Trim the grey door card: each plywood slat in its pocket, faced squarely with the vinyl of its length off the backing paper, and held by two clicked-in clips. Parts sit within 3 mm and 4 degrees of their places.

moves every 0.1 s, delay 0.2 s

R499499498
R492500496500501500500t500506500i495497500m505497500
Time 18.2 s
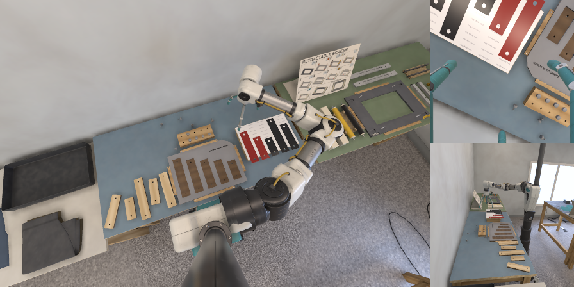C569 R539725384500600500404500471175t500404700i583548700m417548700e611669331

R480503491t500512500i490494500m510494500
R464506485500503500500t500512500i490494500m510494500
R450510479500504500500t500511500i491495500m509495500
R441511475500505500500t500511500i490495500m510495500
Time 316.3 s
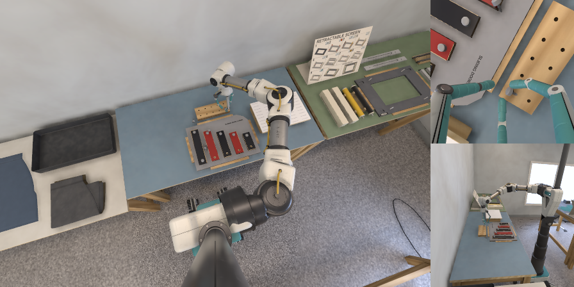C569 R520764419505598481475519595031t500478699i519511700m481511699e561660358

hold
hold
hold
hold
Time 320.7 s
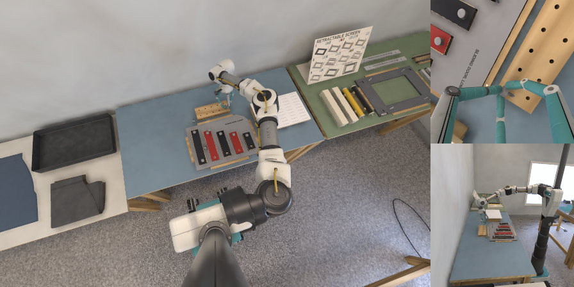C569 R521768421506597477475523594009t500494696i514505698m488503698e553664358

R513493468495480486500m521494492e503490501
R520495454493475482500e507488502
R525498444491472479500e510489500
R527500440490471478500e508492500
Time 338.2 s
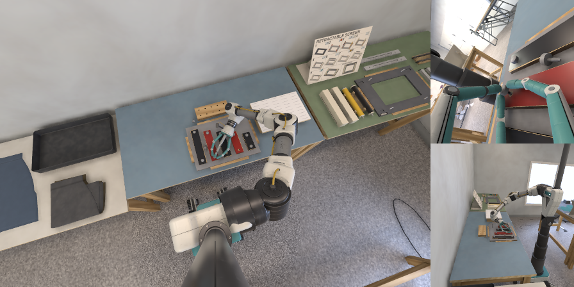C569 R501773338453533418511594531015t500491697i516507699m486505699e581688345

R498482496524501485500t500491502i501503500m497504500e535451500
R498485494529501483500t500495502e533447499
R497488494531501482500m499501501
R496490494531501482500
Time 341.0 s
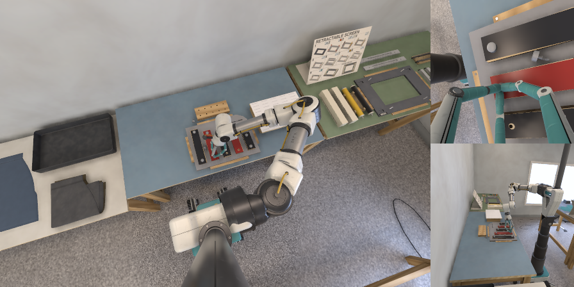C569 R501774341485595474545530584002t500492700i506499697m492499697e590660349

hold
hold
R499510493t500507497i493501499m510500499e500502500
R498502494t500499498i501505501m502505501
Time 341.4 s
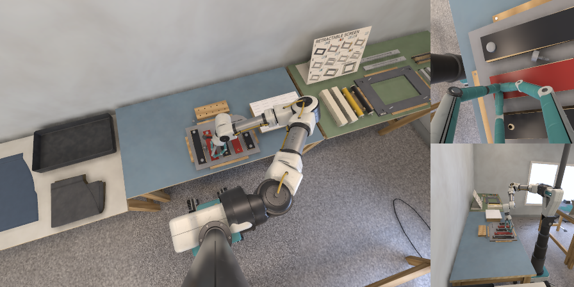C569 R500774341485595474545530584003t500492700i506499697m492498697e590661349

R496490497500500500500t500490499i509510502m493510502
R492479501503499500500t500486501i512511503m489511503
R488477507509496500500i512509502m488510502
R486482511514493500500i506504501m494504501
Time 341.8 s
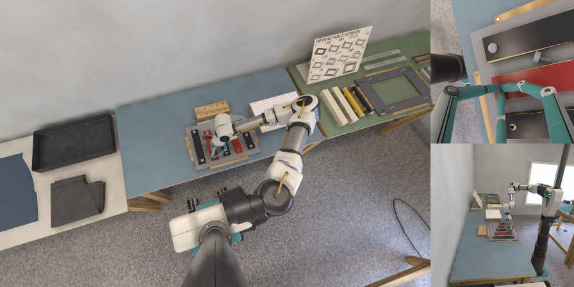C569 R500771339485595474545530584018t500483699i513507699m487507699e590658348

R483491514518491501500i502501500
R481496517520490501500
R479498518520490501500m501500500e487504506
R479499518520490501500e484504507
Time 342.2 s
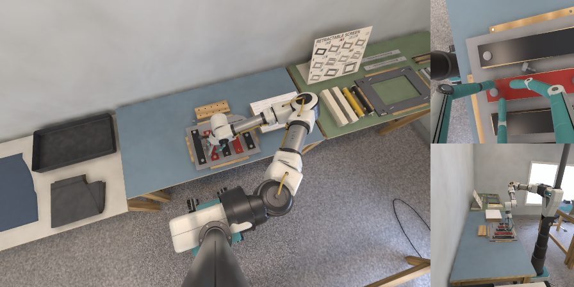C569 R496767345487599490537514592031t500479700i519511700m481511700e588657350

R481499515518491501500
R484499512515493501500
R490499507509495501500
R494499503505498501500
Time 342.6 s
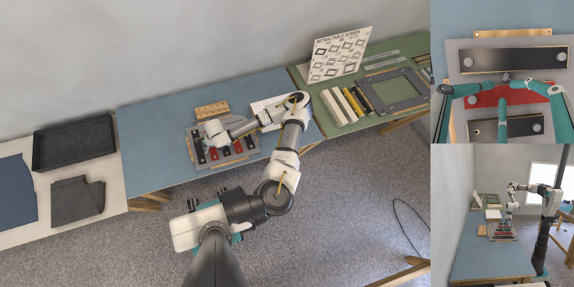C569 R490767352486599509527495596030t500479700i519511699m482511700e583659352

hold
hold
hold
hold
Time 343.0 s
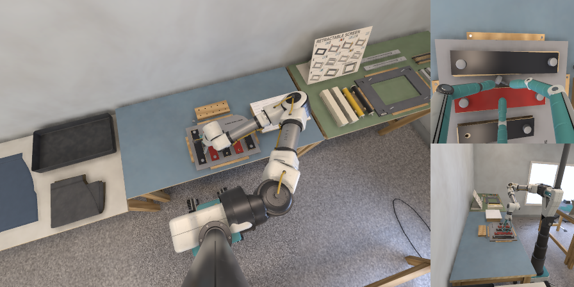C569 R488767354485598513525491596030t500479700i519511699m482511700e582659352

Rt500497500i493496501m508495501
hold
Ri492495501m508495500
Ri491495499m507495499
Rm505497499
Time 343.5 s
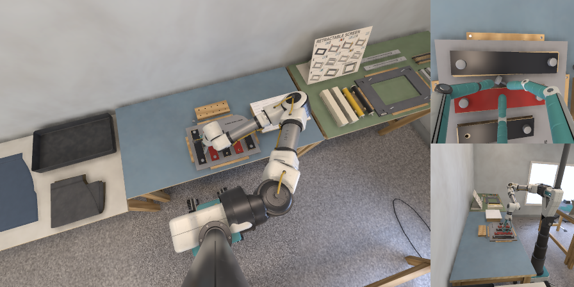C569 R488767354485598513525491596021t500476700i512507701m489506701e582660352

Ri496498499
hold
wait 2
R501506500501500505500
R502513501502500510500
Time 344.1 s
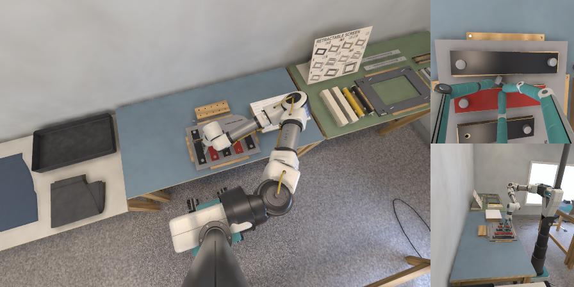C569 R488767354485598513525491596013t500476700i506503700m494503700e582660352

R503517501503500511500
R501516500503499510500
R498514500
R497512500
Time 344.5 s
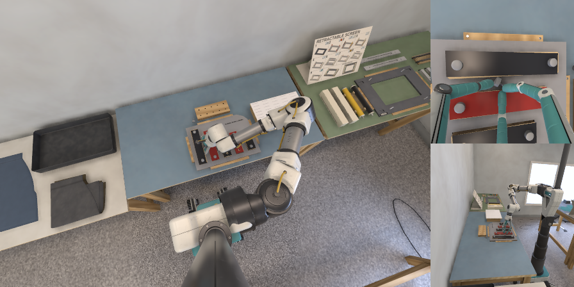C569 R488772355475596515526492596013t500476700i506503700m494504700e589665348

R497508500
hold
hold
hold
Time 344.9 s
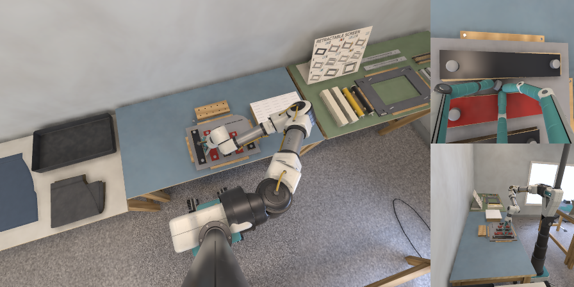C569 R487775355472595516526491596012t500476700i506503700m494503699e589668347

Rt500503501m498501500
Rm500500501
Rm500499501
Rt500505500m501499501
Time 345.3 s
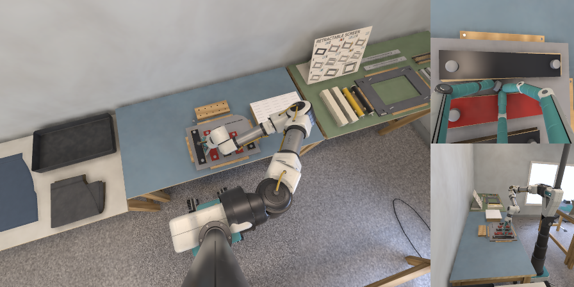C569 R487775355472595516526491596011t500478701i506504700m494503699e589668347

Rt500505499
Rt500505499m499499500
Rt500506499
Rt500506499m497500500
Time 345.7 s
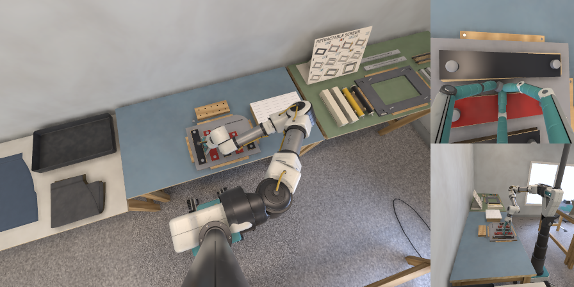C569 R487775355472595516526492596008t500482700i507504700m495503700e589668347

Rt500506499i499499500
Rt500507498i498498500m497499500
Rt500507498i497496499
Ri497495499
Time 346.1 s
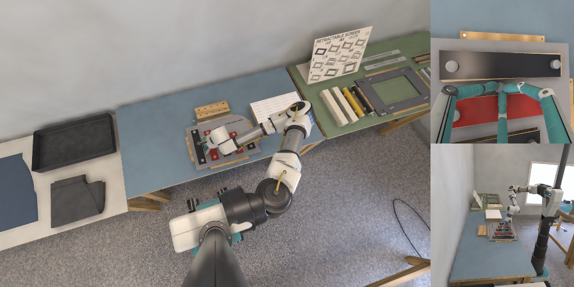C569 R487775355472595516526492596007t500485700i506505700m494504699e590668347

Ri497494498m498499500
Ri498494498
R500498499
R500496498
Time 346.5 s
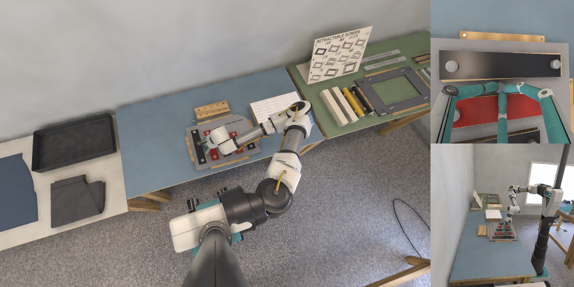C569 R487775355472595516526492596007t500485700i505504700m494504699e590668347

R501493498
R501490497t500503499e506493498
R502488497t500504499e507490498
R503487497t500506498e507489498
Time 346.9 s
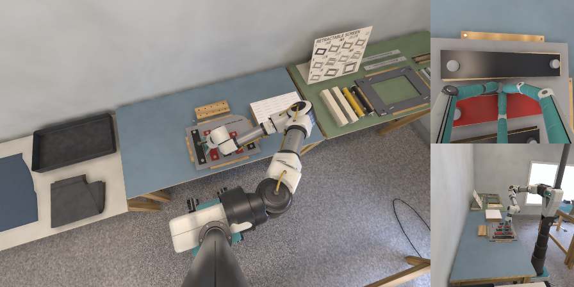C569 R488774355472595516526492596007t500485700i505504700m493504699e590667347

R503488497
R502490497t500507498
R501492498i497495498m500499499
hold
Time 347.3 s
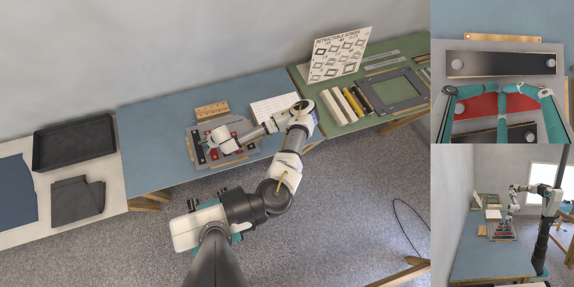C569 R489770354472595516526492596007t500485700i505504700m493504699e592665347

hold
hold
hold
R488499497500496498500
R475499497500492495500
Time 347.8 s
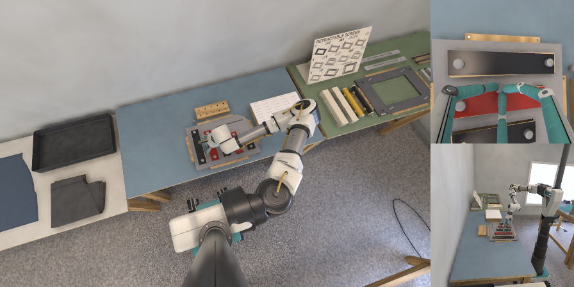C569 R489769354472595516526491596007t500485700i505504699m493504699e592664347

R459499496500487492500e445490526
R448499496501483489500e429487529
R442498495501480488500e418483527
R440498493501479487500e414484521
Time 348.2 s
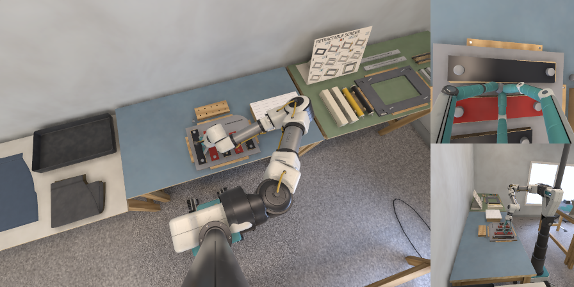C569 R480770353476596513516491598007t500485700i505504699m493504699e576662354

R439497493501479487500e413483514
R440499493501480487500e415486507
R444507493500482488500e420496500
R450516494500485490500e431505495
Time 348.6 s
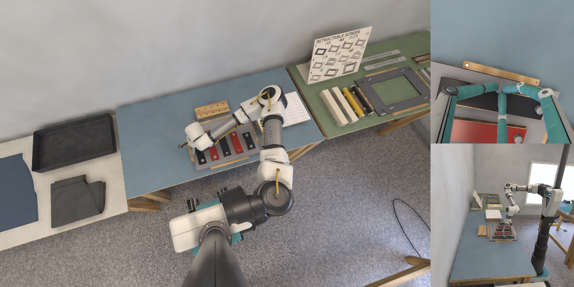C569 R462770352488599510490489599007t500485700i505504699m493504699e548657360

R463521495500489494500e449513493
R478521497
R491515498
R497509499
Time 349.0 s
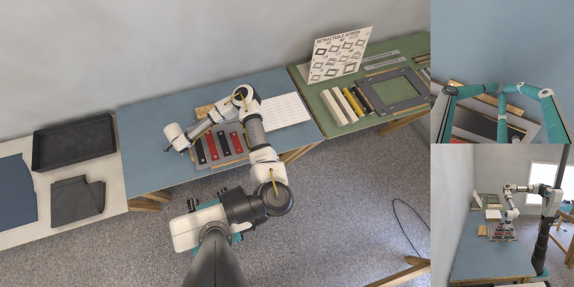C569 R449775350497600508473491596007t500485700i505504699m493504699e529659359

R499504499
hold
hold
hold
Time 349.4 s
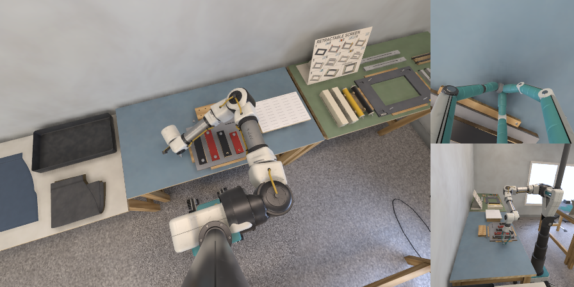C569 R447778351497600508472491596007t500485700i505504699m493504699e528661358

Rt500498499i502501499m498501499
hold
Rt500498499i502501499
Rt500497499i503502500m496502500
Rt500496500i504502501m496503501
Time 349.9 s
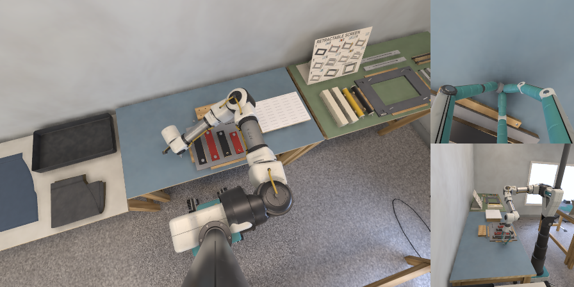C569 R447779350497600508472491596011t500483699i507505698m491505698e528661358

Rt500495501i505502501m496502501
Rt500494501m498501501
Rt500496501m499500501
Rt500498500i501500500
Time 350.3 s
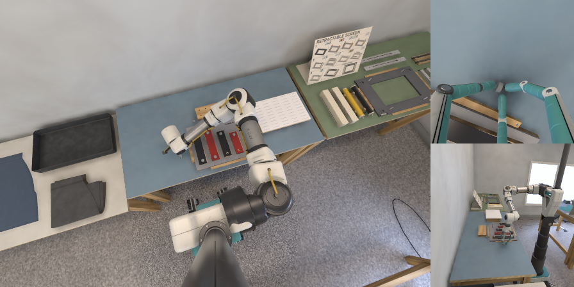C569 R447779350497600508472491596021t500478699i511507699m487508699e528661358

Ri501500500
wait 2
R499495498t500503500i506503500m495503500
R500491497
R502489490502500500500
R504490485504500501500m498501500
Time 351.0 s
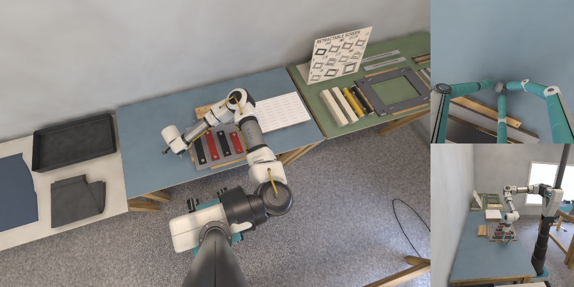C569 R447778350497600508472491596027t500477699i516509699m484509699e528661358

R504493485
R502496491
hold
hold
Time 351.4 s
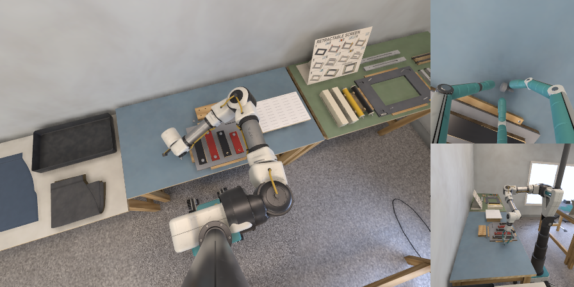C569 R448775347496599512472488595031t500478699i519511699m481511699e529660359

hold
R500505500500496500500
R501511501500492499500
R501515502500492499500e498506499
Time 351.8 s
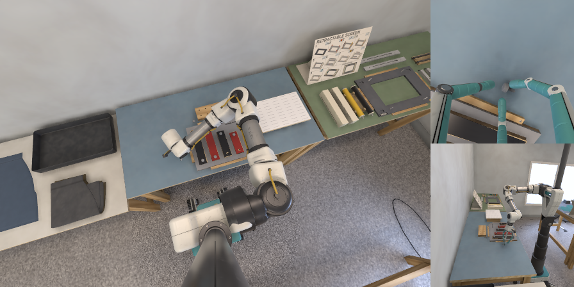C569 R448775346496599512472488595031t500478699i519511699m481511699e529660359

R500514502e498505499
R500509500
hold
hold
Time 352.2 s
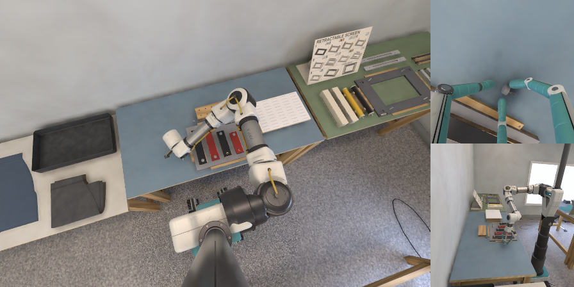C569 R448780347496599511465488593031t500478699i519511699m481511699e528662358

hold
Rt500502500i498499500m502499500
Rt500504500i496498500m504498500
Rt500504500m504498500
Rt500504500i496498500m504498500
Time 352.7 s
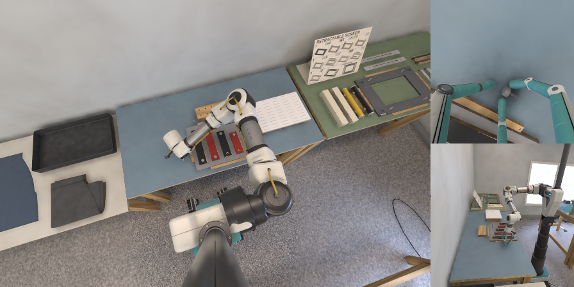C569 R448780347496599511464488593028t500480699i518510699m482510699e528662358

Rt500504500i496498500m504498500
R499500499t500504500i496498500m504497500
Rt500501500i498499499m503499499
Rt500504498i491495496m509495496
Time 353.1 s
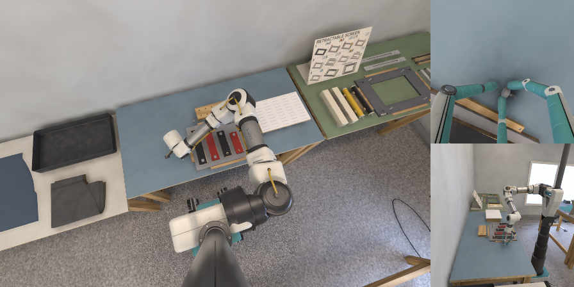C569 R449781347496599511464488593018t500486699i514508700m485508700e528662358

Rt500509496i484491493m516492493
Rt500513494i479489491m521489491
Rt500510496
Rt500507498
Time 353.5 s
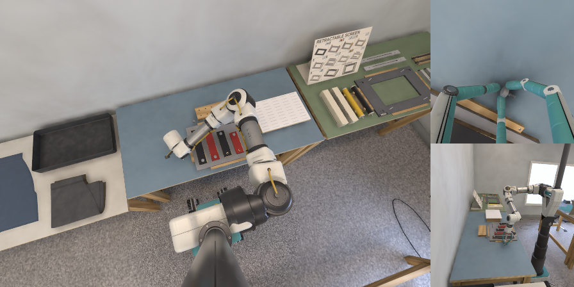C569 R448781347496599511464488593011t500492696i513503698m487504698e528662358

R499498499t500505498
R500493499m521493492
R500487498
R500483497
